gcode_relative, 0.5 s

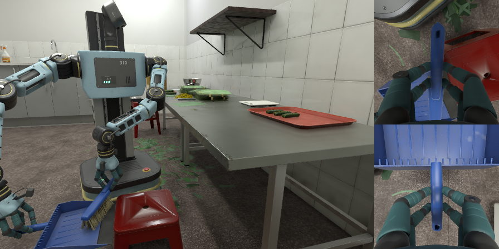R 445 -403 284, 11 35 -93, 97 -25 2, 15, tips 19 -15 130, 19 16 131, -19 16 131, -19 -15 131. L 378 -113 340, -6 4 -100, 56 83 0, 15, tips 18 16 130, 19 -15 130, -19 -16 131, -19 15 131. Camera 1252 -223 806, -85 47 -24, 48 88 0

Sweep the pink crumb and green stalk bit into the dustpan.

T1 G91 G1 X0.1 Y0.1 Z0.0 A0.0 B0.0 C0.0 S0.3
T2 G91 G1 X14.5 Y55.7 Z62.2 A0.1 B-0.1 C0.2 S0.4
